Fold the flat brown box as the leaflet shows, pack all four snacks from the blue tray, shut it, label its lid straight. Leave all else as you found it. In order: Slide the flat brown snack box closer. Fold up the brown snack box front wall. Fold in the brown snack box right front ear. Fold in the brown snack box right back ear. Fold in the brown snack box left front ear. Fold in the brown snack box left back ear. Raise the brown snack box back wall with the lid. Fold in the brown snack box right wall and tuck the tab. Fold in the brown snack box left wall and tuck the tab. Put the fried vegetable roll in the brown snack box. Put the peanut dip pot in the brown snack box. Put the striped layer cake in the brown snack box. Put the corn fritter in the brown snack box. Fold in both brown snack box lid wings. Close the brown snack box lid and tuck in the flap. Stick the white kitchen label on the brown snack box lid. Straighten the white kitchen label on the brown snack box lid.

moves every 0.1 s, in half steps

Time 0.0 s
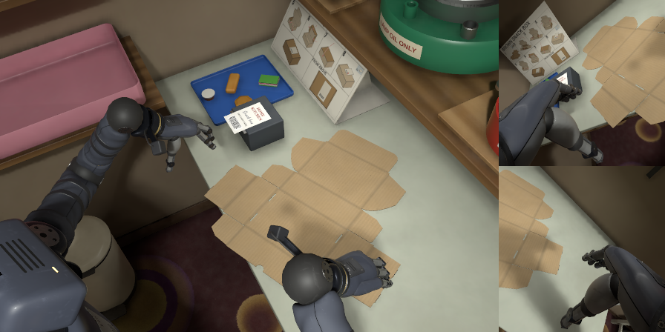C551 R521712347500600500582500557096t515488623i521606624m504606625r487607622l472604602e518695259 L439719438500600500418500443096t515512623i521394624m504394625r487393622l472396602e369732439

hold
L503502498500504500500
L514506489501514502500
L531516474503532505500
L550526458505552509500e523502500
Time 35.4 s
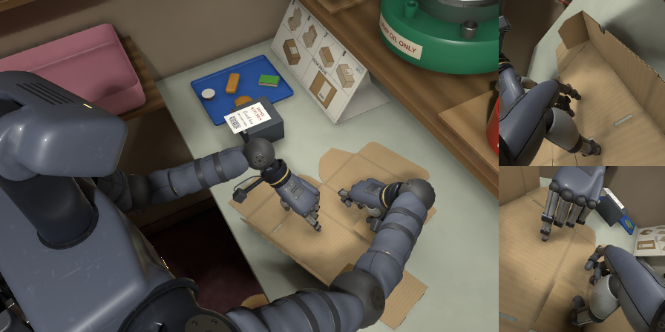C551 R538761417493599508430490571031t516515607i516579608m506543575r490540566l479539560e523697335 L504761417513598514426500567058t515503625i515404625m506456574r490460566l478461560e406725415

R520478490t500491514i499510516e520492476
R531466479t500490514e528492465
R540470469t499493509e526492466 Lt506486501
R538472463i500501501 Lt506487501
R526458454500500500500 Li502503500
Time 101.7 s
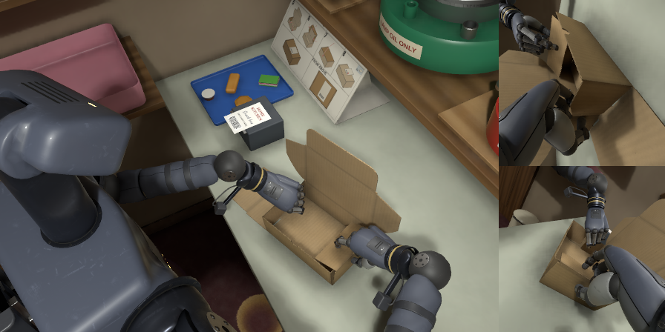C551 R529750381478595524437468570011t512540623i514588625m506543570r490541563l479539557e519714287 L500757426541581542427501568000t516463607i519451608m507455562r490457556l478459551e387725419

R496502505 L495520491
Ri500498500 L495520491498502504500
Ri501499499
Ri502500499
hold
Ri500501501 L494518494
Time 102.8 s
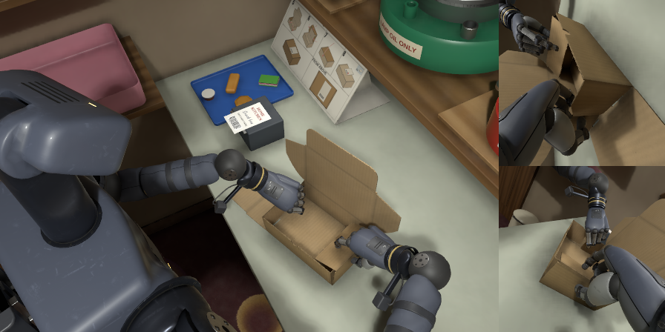C551 R529750381479595524437468570011t512540623i514588626m506543570r490541563l479539557e519714287 L500757425540582541428500569000t516463607i519450608m507455562r490457556l478459551e387724420

R498502504 L502492499
R496504505i500500499
R496504505i500503499
R496504505
R496504505i500498500
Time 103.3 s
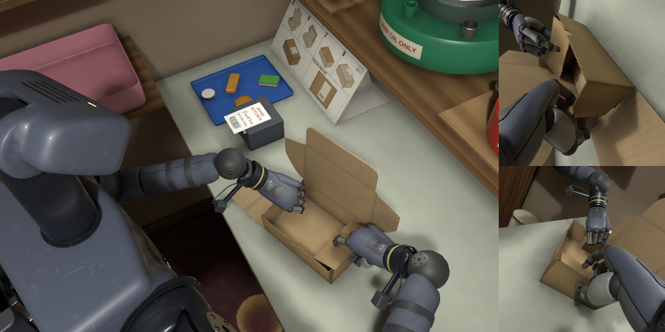C551 R529750382478595524437468570012t512540623i514591625m506543570r490541563l479539557e519714287 L500757426539582542428500569000t516464607i519451608m507455562r490457556l478459551e387724420

Ri500495500
R497504502i501492500
Ri501492500
Ri501492501
hold
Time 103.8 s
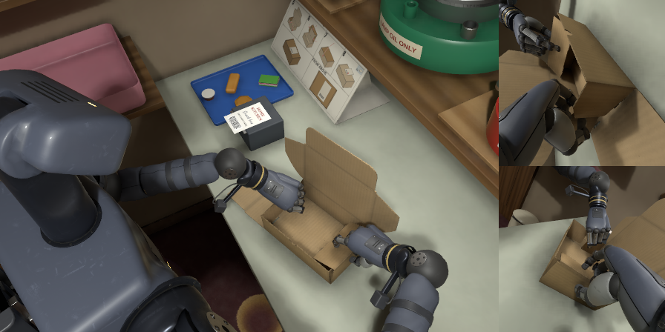C551 R528750382478595524437467570010t512539623i515587625m506543570r490541563l479539557e519714287 L500757426539582542428500569000t516464607i519451608m507455563r490457556l478459551e387724420

R500502500i500495501
R502502496i500496500
R504500495
R506498494
R506498494
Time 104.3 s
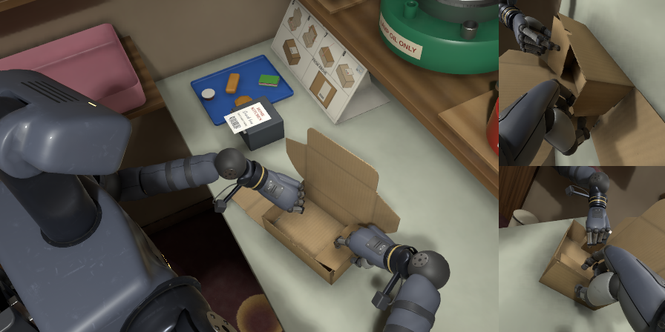C551 R529750381478595524437468570010t512539623i515586625m506543570r490541563l479539557e519714287 L500756425540582541428500569000t516463607i519451608m507455562r490457556l478459551e387724420

Ri500503500
R500500500i500505499
Ri500506499
hold
Ri500499500
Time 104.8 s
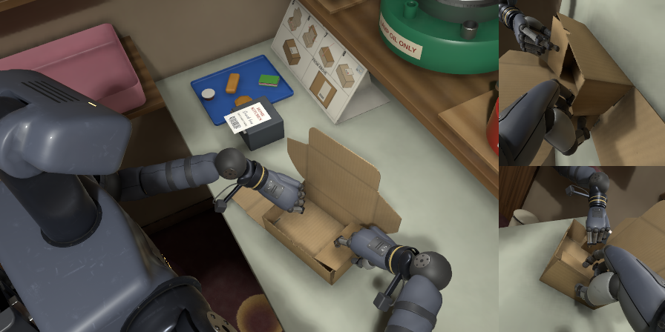C551 R530750381478595524437468570012t513541623i515592624m506543570r490541563l479539557e519714287 L500756425540582541428500569000t516463607i519451608m507455563r490457556l478459551e388724420

Ri500495500
Ri500492501
Ri500489501
R497498499
R496498498i501491501
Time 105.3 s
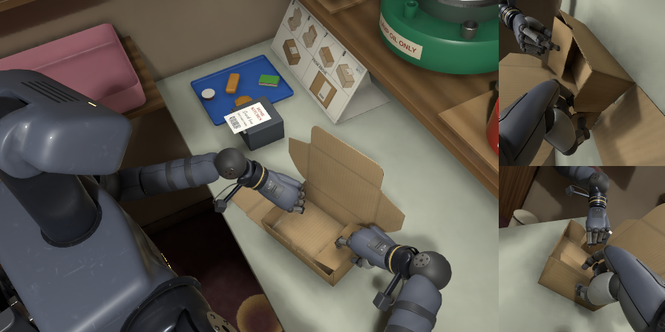C551 R529750381478595524437468570009t512540623i514586625m506543570r490541563l479539557e519714287 L500756425540582541428500569000t516463607i519451608m507455563r490457556l478459551e388724420

Ri501494501
Ri501497501
hold
hold
R496502500494500494500
R490502503486502488500
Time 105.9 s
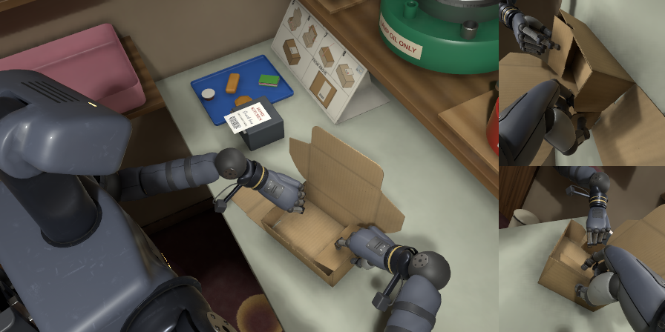C551 R529750380480595523436469571009t512540623i515586626m506543570r490541563l479539557e519714286 L500756425540582541428500569000t516463607i519451608m507455563r490457556l478459551e388724420

R490502506481502484500
R491504505479500480500
R493508504479500480500i500505498
R496510505480500482500i500506498
R497510502483500487500i500506498
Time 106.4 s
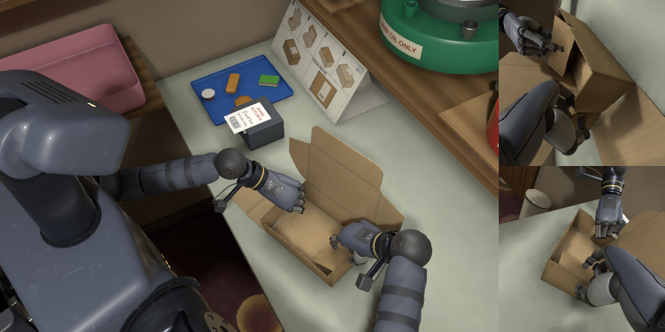C551 R528750381496600506434493575013t512539623i514591624m506543570r490541563l479539557e522711289 L500756425540582541428500569000t516463607i519451608m507455563r490457556l478459551e388724420

R497510502488500491500i501501499
R497510502491500494500i501496501
Ri501494502
R498508501 Lt502481488
hold
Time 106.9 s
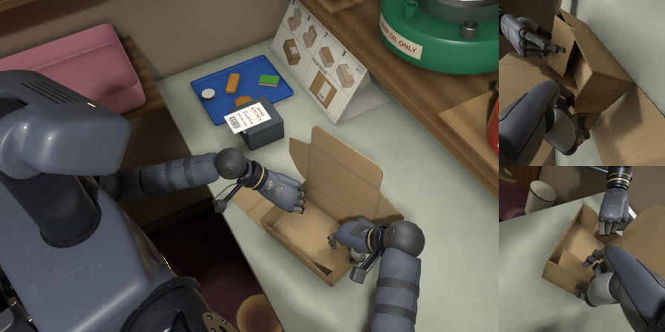C551 R528750381500600501434499575014t512539623i515592624m506543570r490541563l479539557e523710290 L500756425540582541428500569000t516463607i519451608m507455563r490457556l478459551e388724420

Rt500502499i500496501
Rt498485500i500492502
Rt497478501i500491502
Rt494468501i501490501
Ri501490500
Rt497484500i502491500
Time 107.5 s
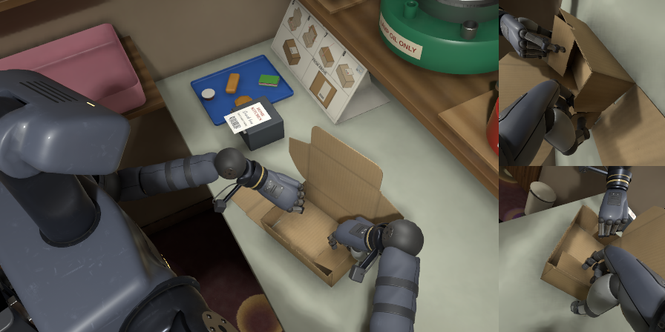C551 R527749382500600501434499575042t506508625i514587625m506543570r490541563l479539557e523711291 L500756425540582541428500569000t516463607i519451608m507455563r490457556l478459551e388724420

Rt498488499i502492500
Rt498489499i502495500
Rt498489498i502497500
Ri502499500
Ri501501500
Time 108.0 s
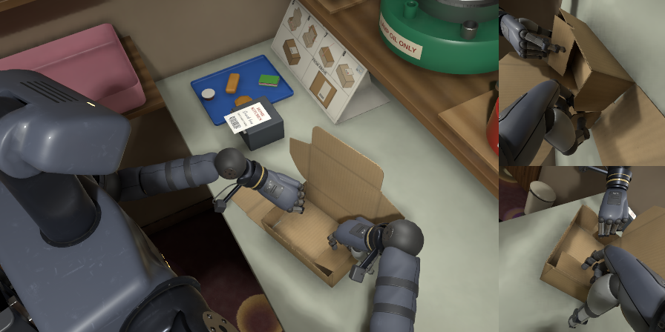C551 R527750382500600501434499575058t504491623i515587625m506543570r490541563l479539557e523711291 L500756425540582541428500569000t516463607i519451608m507455563r490457556l478459551e388724420

Ri500502501
Ri500500501
Ri499498501
R498506497498506501500i499496501 L500504500
R495502496501514502500i499495501 L499508498
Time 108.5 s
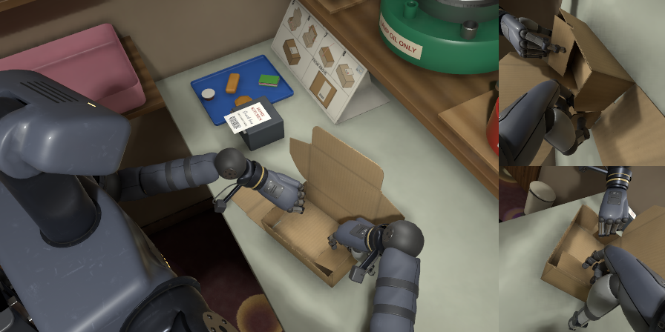C551 R527750381500600501434499575061t503490622i514590625m506543570r490541563l479539557e523711290 L500756425540582541428500569000t516463607i519451608m507455563r490457556l478459551e387724420

R494500494501522502500i500494501 L499514498
R493500492501528502500i501495500 L499516498
R492500491501532502500i502498499 L498518501
R490500492500536500500i503502499 L498520501
R490500495500536500500i503503499 L498522501
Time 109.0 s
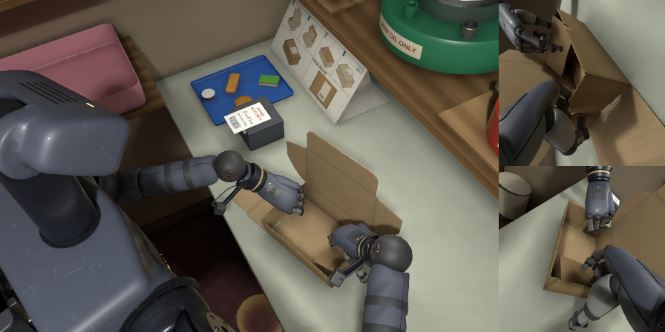C551 R524749379499600503458496591060t503490622i515587625m506543570r490541563l479539557e519713282 L500757425541581542428501569000t516463606i519451608m507455562r490457556l478459551e387724419

R491500496500536500500i502504499
R490500499499536498500i500502500 Lt504481489
R488502500499536498500t500499500i499500501 L498520501
R488502500500536500500i501499501
R488500500500538500500t500499500i503499501
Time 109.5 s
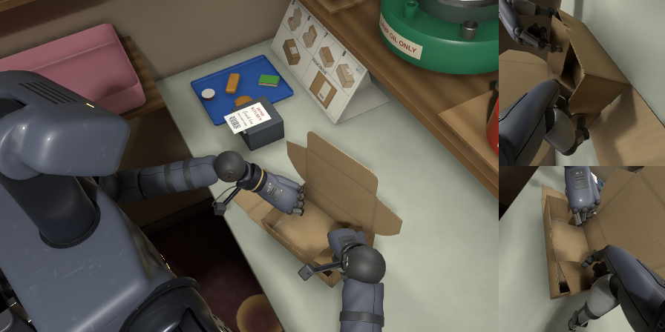C551 R521749378500600504491497600063t503489622i517590625m506543570r490541563l479539557e512717277 L500757425541581542428501569000t516463606i519451608m507455562r490457556l478459551e387724419

R489500502500538500500i505498500
R488502503500536500500i505497500
R489502505500536500500i501499500
R489500505500536500500i498501500
R489500505500536500500
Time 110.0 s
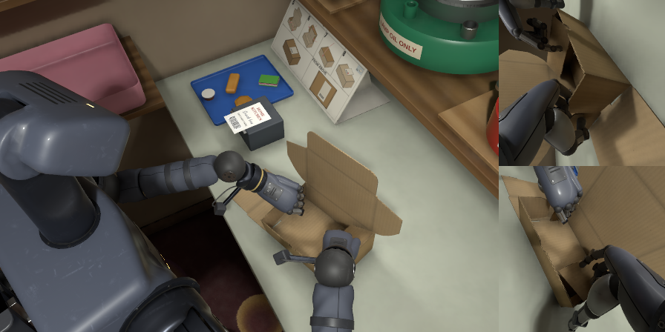C551 R518749379501600504523496597062t503489622i521588625m506543570r490541563l479539557e501723277 L500757425541581542428501569000t516463606i519451608m507455562r490457556l478459551e387724419

R490498506500536500500i499501500
R491498505498526501500
R498500504498512501500
Rt500499500
Ri501500500
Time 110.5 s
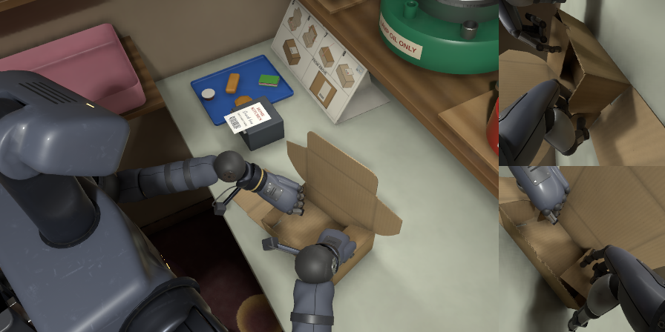C551 R516748379502600503544496590063t503488622i520589625m506543570r490541563l479539557e495727281 L500757425541581542428501569000t516463606i519451608m507455562r490457556l478459551e387724419

hold
Ri502500500
hold
R504502502i500499500
R505504504i499500500
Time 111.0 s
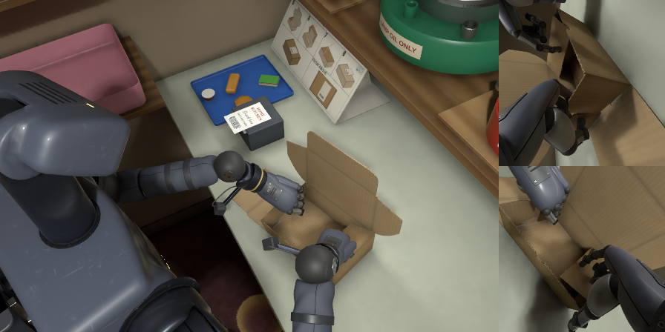C551 R516748379502600503544496590063t503488621i522589625m506543570r490541563l479539557e495727281 L500757425541581542428501569000t516463606i519451608m507455562r490457556l478459551e387724419

hold
Ri498500500
hold
Rt503513502
Rt504518504
Rt505523503i501499500
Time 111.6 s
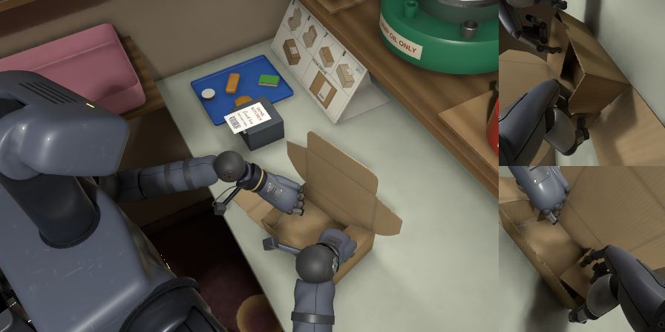C551 R516748379502600503544496590053t506499624i520590625m506543570r490541563l479539557e495727281 L500757425541581542428501569000t516463606i519451608m507455562r490457556l478459551e387724419

Rt504520501
Rt505520499i502499500
Rt507519498i502499500
Rt507516497
Rt506513497
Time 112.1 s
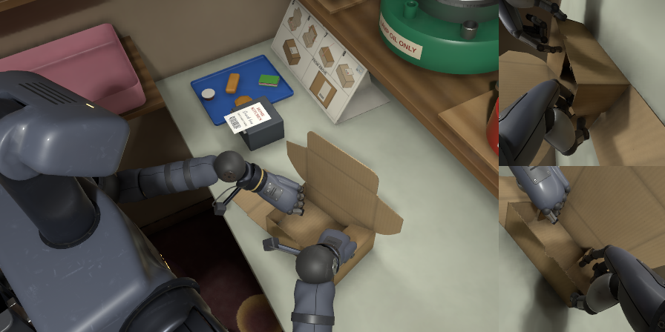C551 R516748379502600503544497590028t514523624i522589625m506543570r490541563l479539557e495727281 L500757425541581542428501569000t516463606i519451608m507455562r490457556l478459551e387724419

R502500503i499500500
Ri497501500
hold
Rt500504499
hold
R504502502i500499500
R503506498497496502500i501499500
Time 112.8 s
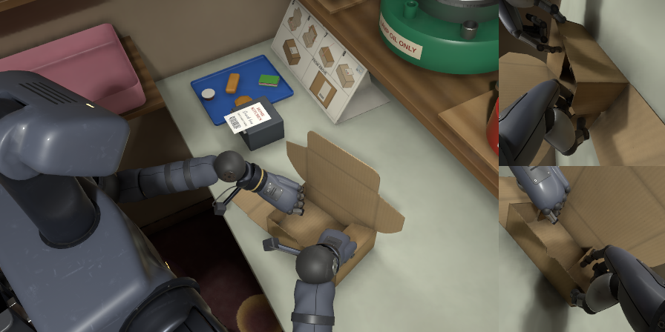C551 R516749379501600503543497590023t517528623i520590625m506543570r490541563l479539557e495727281 L500757425541581542428501569000t516463606i519451608m507455562r490457556l478459551e387724419

R504510495492496502500i502498500
R508512493489502505500i503497500
R510514494487508506500
R512510497488510507500
R512506497488512507500i498498501
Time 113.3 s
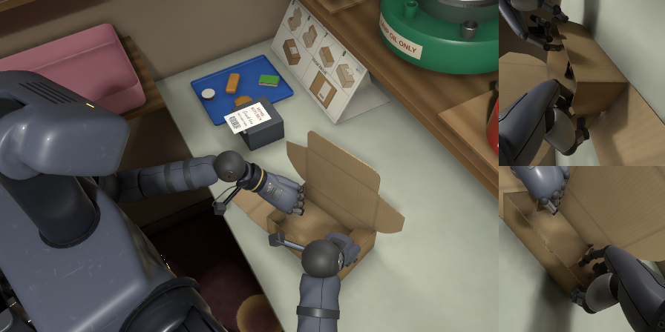C551 R517751377496600493547508588020t517531622i524588625m506543570r490541563l479539557e497727283 L500757425541581542428501569000t516463606i519451608m507455562r490457556l478459551e387724419

R511504495486514508500i495499501
R511502495487514506500
Ri499502499
Ri501504498
Ri502506498
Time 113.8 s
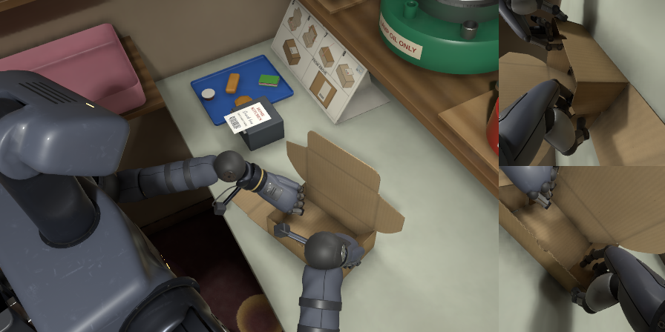C551 R518751376492599487553515583021t517531622i521590625m506543570r490541563l479539557e497727288 L500757425541581542428501569000t516463606i519451608m507455562r490457556l478459551e387724419

Ri501504499
Ri501501500
Ri500497501
R503502501498498501500
R499502491498490501500
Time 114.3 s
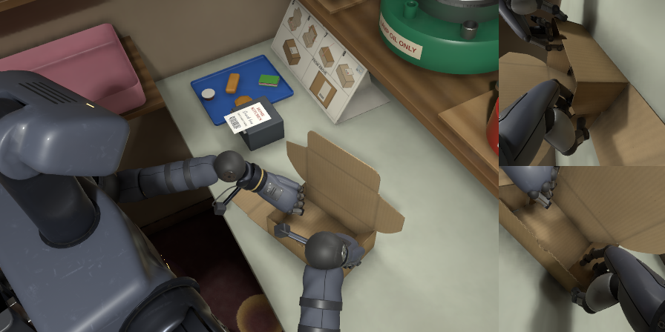C551 R518751375492599486552516584021t517531622i522591625m506543570r490541563l479539557e498727288 L500757425541581542428501569000t516463606i519451608m507455562r490457556l478459551e387724419

R496502481500480500500
R495502480501472502500i498497501
R498502480501466502500i497495501
R502502487498472501500i497494501
R504502495498486501500i498493500
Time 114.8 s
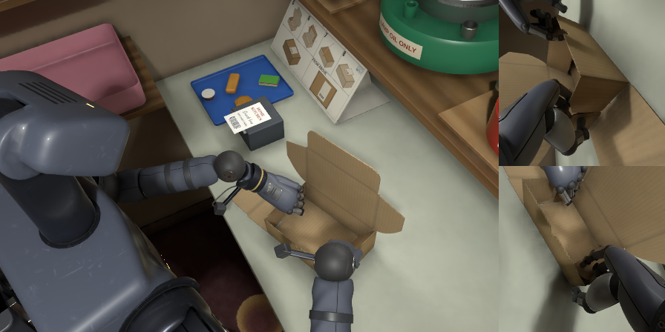C551 R517750371496599485529515594019t517532622i520589626m506543570r490541563l479539557e502724280 L500757425541581542428501569000t516463606i519451608m507455562r490457556l478459551e387724419

Ri499495499
Ri500498499
R503502501500500500500i502500499 L503502501500500500500
Ri503503500
Ri503505500
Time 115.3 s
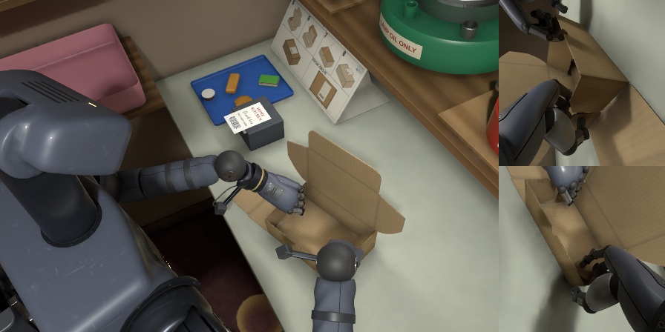C551 R518751371496599486528515595019t517532622i522589625m506543570r490541563l479539557e503723280 L500757425541581541428501569000t516463607i519451608m507455562r490457556l478459551e387724419

Ri502505500
Ri499503501
Ri497500501
Ri495497501
Ri495494500
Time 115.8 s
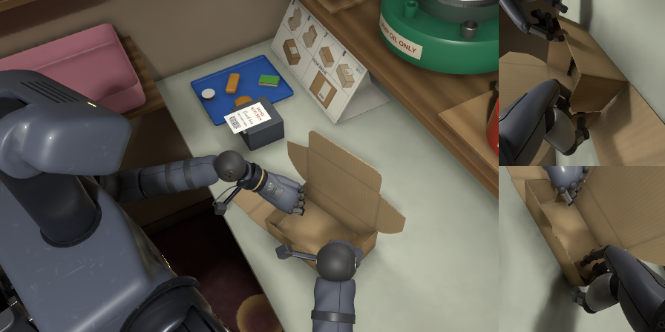C551 R518751371496599486529515595020t517532622i520592626m506543570r490541563l479539557e503723280 L500757425541581541428501569000t516463607i519451608m507455562r490457556l478459551e387724419

Ri496493500
R500500500i499495499
Ri502497499
Ri505499499
R503502498498494501500i506501500 L498510501
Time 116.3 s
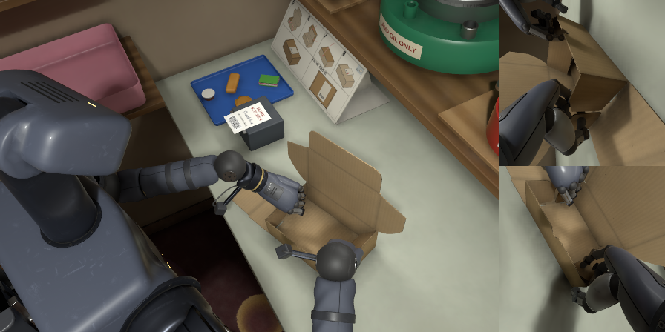C551 R518751371496599486528515595018t517532622i521587625m506543570r490541563l479539557e503723280 L501757425541581541428501569000t516463607i519451608m507455562r490457556l478459551e387724419

R507504496498482501500i506503500 L497518502499500503500
R511504498498472501500i503504501 L495520503
R514502501500468500500i499502501 L496522500500500504500
R514504501500464500500i494500501 L496520500
R515504502500464500500i494498500
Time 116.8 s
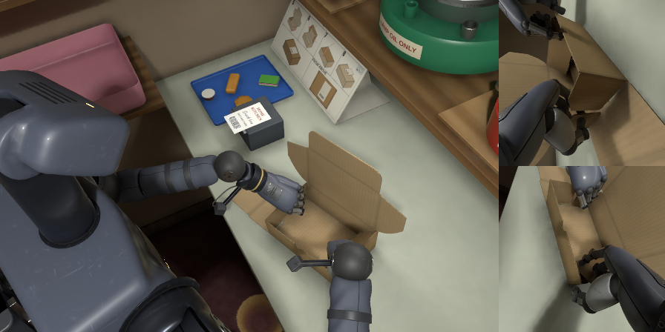C551 R520751370501599485500515599020t517532622i522591626m506543569r490541563l479539557e509720279 L500757425541581542428501569000t515463606i519451608m507455562r490457556l478459551e387724419

R518504503499464503500i494496500
R518504503498464501500i495495499
R518504506498464501500
R520504509498464501500i500497499
R524504513498464501500i504497500
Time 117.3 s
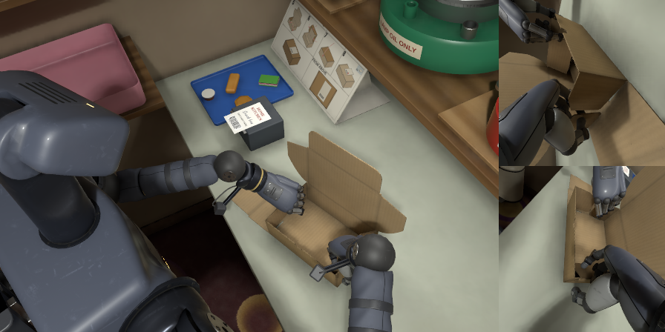C551 R524751372505599485466516593019t517532622i518588625m506543569r490541563l479539557e516715282 L500757425541581542428501569000t515463606i519451608m507455562r490457556l478459551e387724419

R529504517500464500500i506498500
R530504522501464502500i506499501
R531504524501464502500i504500501
R527504521502466503500i500499501
R523506519504470502500i495500501
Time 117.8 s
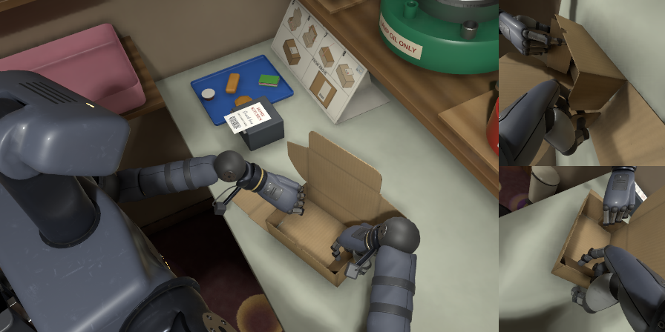C551 R530751377508599489439513578019t517532622i526590626m506543570r490541563l479539557e523711291 L500757425541581542428501569000t515463606i519451608m507455562r490457556l478459551e387724419

R514506512503482501500i494499501
R508504505500492500500i494498500
R504504502498498501500i494496499
Ri496498499
Rt498493503i497500500m500500505r500499503l500500502
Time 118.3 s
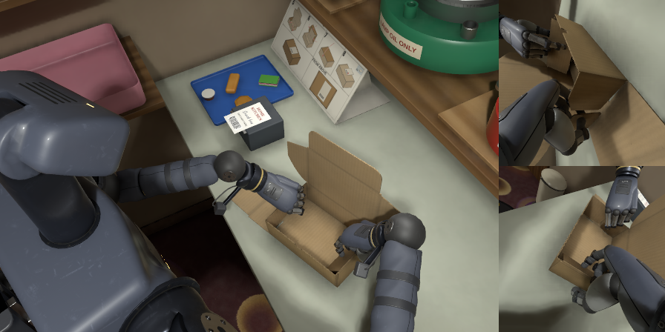C551 R532751378508599491432512573020t517532622i516590625m506543569r490541563l479539557e524710294 L500757425541581542428501569000t515463606i519451608m507455562r490457556l478459551e387724419

R505504501t498496502
R509506499501500502500i499500500l500500502
R507508500503500505500t500502501m500501503r500500501
R505508501503500505500i499500500
R504508502503502505500t500502500
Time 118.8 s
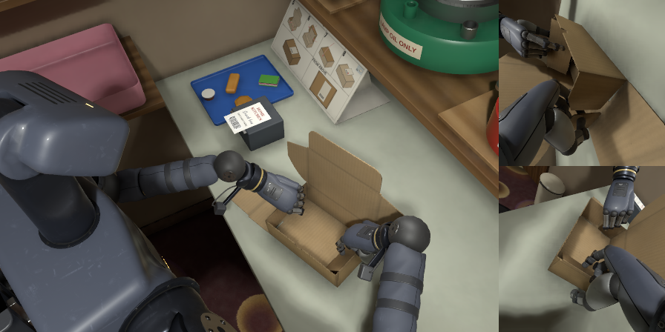C551 R532750379505600495432508573024t515529625i515592625m506543572r490540566l479539560e524710293 L500757425541581542428501569000t515463606i519451608m507455562r490457556l478459551e387724419

R502508503503502505500t500504500
R502508503505500504500
R502508503506500506500i501500500
R499508503504502507500t500503500
R499508503503502505500t499503500
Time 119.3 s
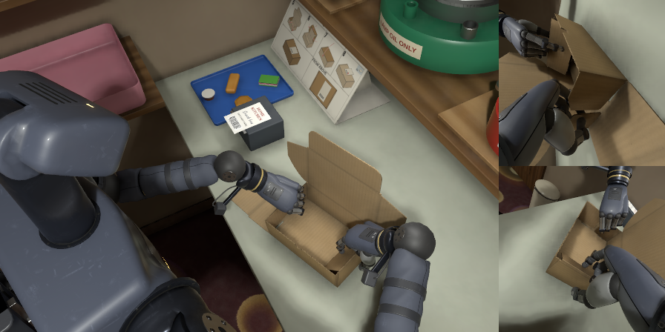C551 R532751379501600500432500573019t515533625i515592625m506543572r490540566l479539560e523711292 L500757425541581542428501569000t515463606i519451608m507455562r490457556l478459551e387724419

R499508503503500505500t500503500
R500508504503500505500t500503500
R499508505504500507500t500504500
R498508504504500507500
R498508504503500505500t500504500
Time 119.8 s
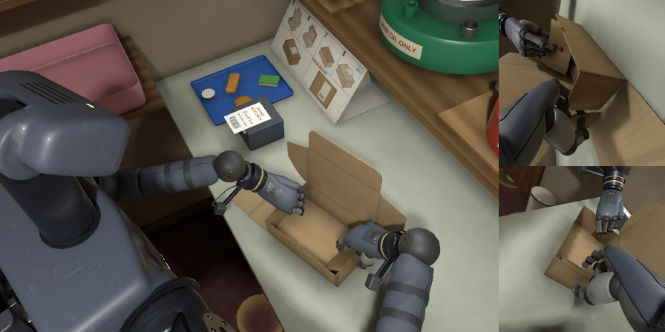C551 R532751380496600505432494573014t515538625i515592625m506543572r490540566l479539560e522712291 L500757425541581542428501569000t515463606i519451608m507455562r490457556l478459551e387724419

R498508504503500505500t500504500
R498508504504500507500t500504500
R498508504504500507500t500505498i500493500
Rt501514494i500482500m500501500r500500498l500500498
Rt503524488i502471497m500500497r500500497l501500497
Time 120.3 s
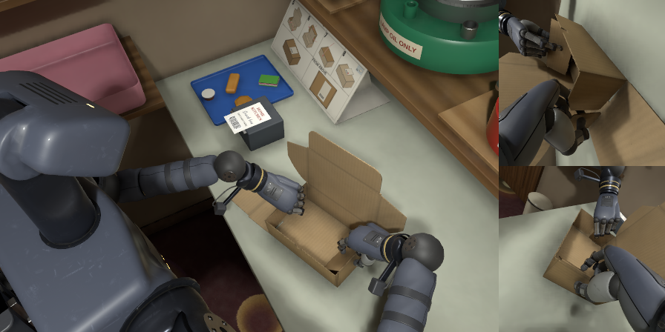C551 R532751380492599509432488572004t515544623i515584626m506543572r490540566l479539559e521713291 L500757425541581542428501569000t515463606i519451608m507455562r490457556l478459551e387724419

Rt504528485i503470495r500500497
Rt504527485i502477496m500500497r500500497l501501497
Rt504534484i502475493m500500497r500500497
R496504505i502477493m500500497r500500497l500500498
Rt504532485m500500497r500500497l500500498
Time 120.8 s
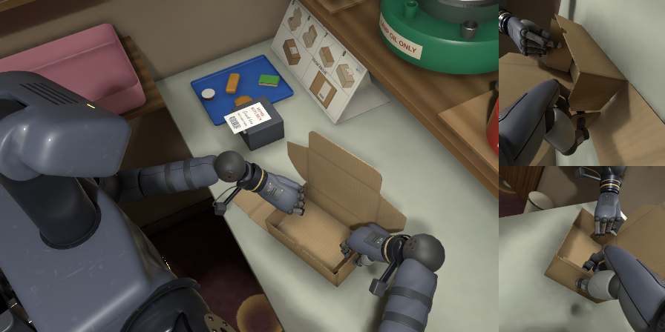C551 R532751379492599508432488573000t515550623i516574625m506544566r490540560l479540555e521713291 L500757425541581542428500569000t515463606i519451608m507455562r490457556l478459551e387724419

R494504509501500502500t504530485i503476493m500500497l500500498
Rm500500497r500501497l500501498
hold
hold
R495504508t504530484m500500498r499501499l500501499
R496502505502500503500
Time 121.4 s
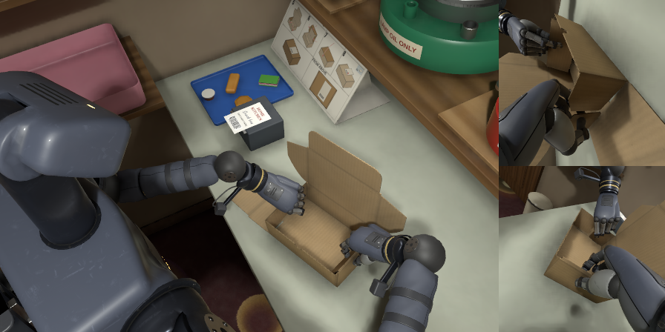C551 R532751379492599509432488573000t515550624i516574625m506545564r490541557l478541552e521713290 L500757425541581542428500569000t515463606i519451608m507455562r490457556l478459551e387724419

R496498505
R496496505t504531483r500502499
R497494507
R497494507
hold
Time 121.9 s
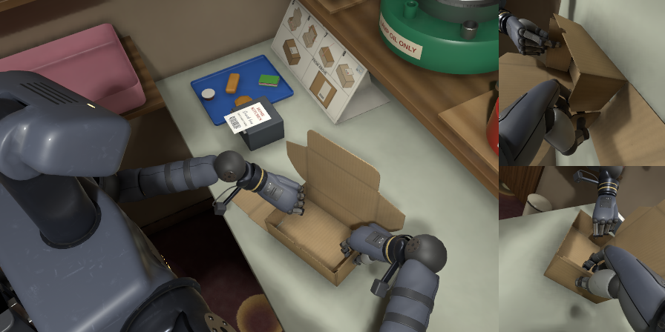C551 R532750379491599510432487572000t516551623i516574625m506545563r490543556l478542551e521713290 L500757425541581542428501569000t515463606i519451608m507455562r490457556l478459551e387724419

hold
hold
R499506505
R497510507
R497512507 L497516502
R497514507 L497512502
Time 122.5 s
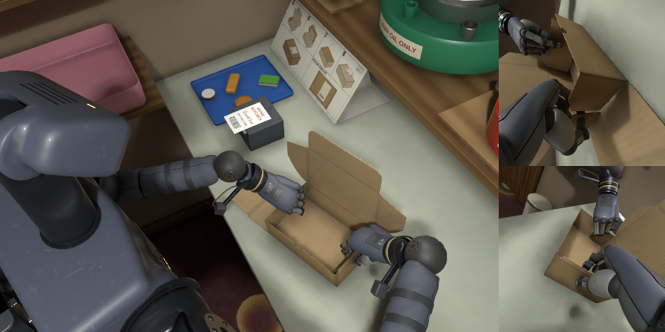C551 R532751379491599510432486572000t516551623i516574625m506545563r490543556l478542551e521713290 L500757425540581542428500569000t515463607i519451608m507455562r490457556l478459551e387724420

R496516505 L497508502
R494518506t504528485i502475493 L498504501
R494522506
R496526505 L500504500
R495528503
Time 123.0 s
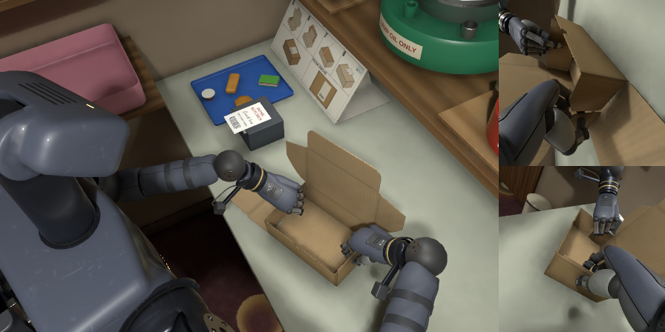C551 R532752379491599511432485572000t516552623i517574625m506546563r490543556l478542551e521713290 L500757425540582542428500569000t516463607i519451608m507455562r490457556l478459551e387724420

R495530503
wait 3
R498526501
R499522498
R502518496
R504514495
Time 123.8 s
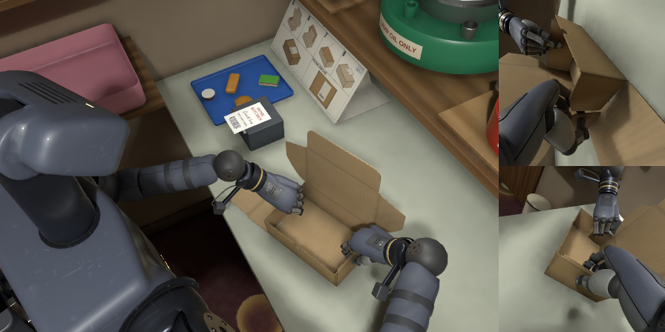C551 R533752379490599511432485572000t516553623i517574625m506546564r490543556l478542551e521713290 L500757425540582542428500569000t516463607i519451608m507455562r490457556l478459551e387724420

R504512495
R504508495
hold
hold
Rt503525486i502473492
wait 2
Rt499488503i499510500m500500501l501500500
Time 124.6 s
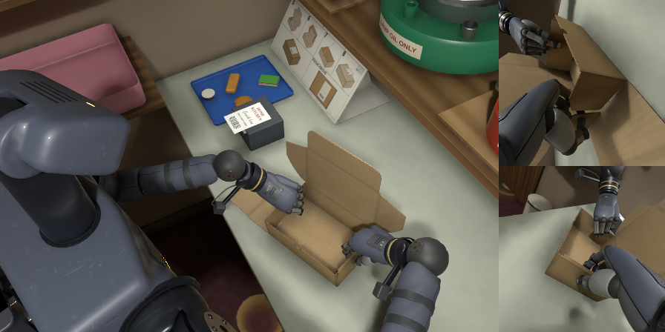C551 R533752379490599511432486572000t516554622i516575625m506546564r490543556l478542551e521713290 L500757425540582541428500569000t516463607i519451608m507455562r490457556l478459551e387724420

Rt500490502i501512500
Rt502491501i503512500
Rt499486502i504510499m500500499
Rt496482502i503503499
Ri501495500
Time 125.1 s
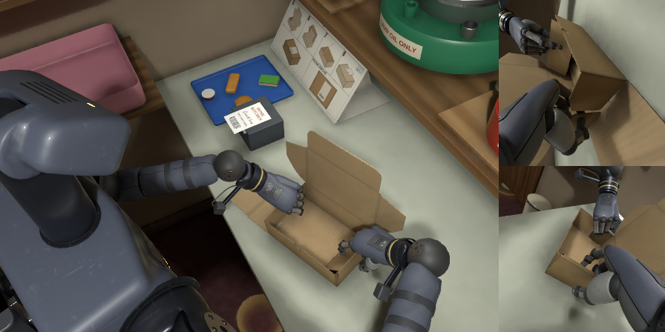C551 R533752379490599511432486572020t514533626i519590625m506546563r490543556l479542551e521713289 L500757425540582542428500569000t516463607i519451608m507455562r490457556l478459551e387724420

Ri498489500
Ri495490501m500500501
Ri496490500
Ri497491500
Ri499491500
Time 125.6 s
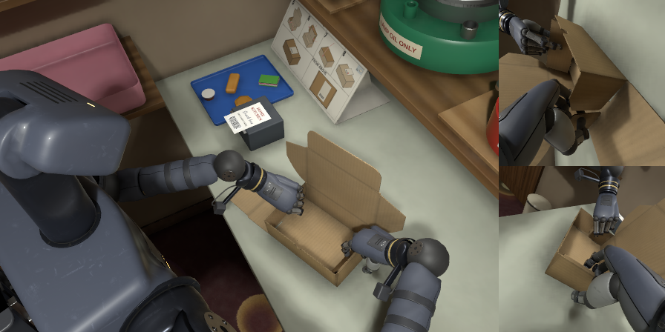C551 R533752379490599511432485572020t512528626i514580625m506547564r490543556l479542551e521713290 L500757425540582542428500569000t516463607i519451608m507455562r490457556l478459551e387724420

Ri500492500
Ri503495500
Ri505498500
R502508499496500498500i505501500
R497502502489500490500i505503499 L501508502
